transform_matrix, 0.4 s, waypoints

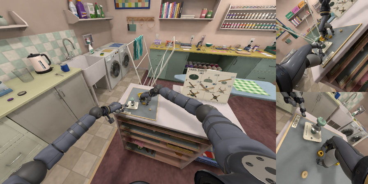R 655 -242 26, 0 0 -100, 79 62 0, 24, tips 15 20 124, 15 74 125, 6 43 74, -10 40 66, -21 39 59. L 604 -34 44, 20 -29 -94, -54 77 -35, 0, tips 33 -78 95, 29 -109 121, 6 -40 64, -9 -37 59, -22 -37 54. Base. Head -17 40. Camera 131 -25 628, 73 -23 -64, -29 -96 0
right matrix: -0.619 0.786 -0.001 0.655 0.786 0.619 0.004 -0.242 0.004 0.002 -1.000 0.026; gripper: 0.024; thumb: 0.015 0.020 0.124; index: 0.015 0.074 0.125; middle: 0.006 0.043 0.074; ring: -0.010 0.040 0.066; little: -0.021 0.039 0.059
left matrix: -0.818 -0.541 0.197 0.604 -0.575 0.766 -0.287 -0.034 0.004 -0.348 -0.937 0.044; gripper: 0.000; thumb: 0.033 -0.078 0.095; index: 0.029 -0.109 0.121; middle: 0.006 -0.040 0.064; ring: -0.009 -0.037 0.059; little: -0.022 -0.037 0.054
base: 0.000 0.000 0.000
head: -0.298 0.698

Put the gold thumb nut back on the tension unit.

right matrix: -0.619 0.785 -0.003 0.655 0.785 0.619 -0.002 -0.241 0.000 -0.003 -1.000 0.026; gripper: 0.000; thumb: 0.015 0.034 0.124; index: 0.015 0.061 0.125; middle: 0.006 0.044 0.074
left matrix: -0.816 -0.542 0.200 0.604 -0.577 0.766 -0.283 -0.034 0.000 -0.347 -0.938 0.044; thumb: 0.033 -0.079 0.095; index: 0.029 -0.110 0.122; little: -0.022 -0.038 0.054
base: 0.000 0.000 0.001
head: -0.296 0.698
